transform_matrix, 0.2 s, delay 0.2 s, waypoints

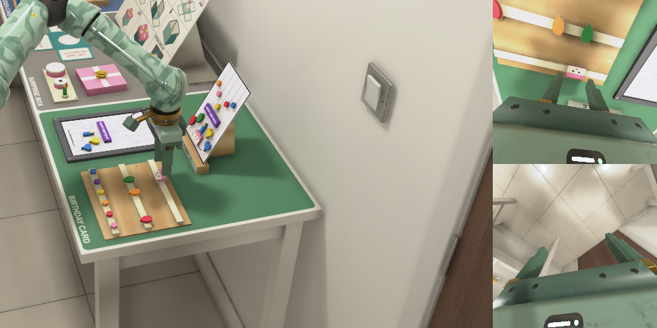R 537 -355 1045, 0 0 -100, 0 100 0, 110. L 402 532 871, 0 0 -100, -50 86 0, 44. Base. Camera 675 -858 1941, -5 80 -60, 99 14 10
right matrix: -1.000 0.001 0.000 0.537 0.001 1.000 0.000 -0.355 0.000 0.000 -1.000 1.045; gripper: 0.110
left matrix: -0.865 -0.502 0.003 0.402 -0.502 0.865 -0.004 0.532 0.000 -0.005 -1.000 0.871; gripper: 0.044
base: 0.000 0.000 0.000

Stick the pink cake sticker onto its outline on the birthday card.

right matrix: -1.000 0.001 0.000 0.538 0.001 1.000 0.000 -0.355 0.000 0.000 -1.000 1.045
left matrix: -0.866 -0.500 -0.001 0.396 -0.500 0.866 -0.011 0.528 0.006 -0.009 -1.000 0.856; gripper: 0.047
base: 0.000 0.000 -0.001
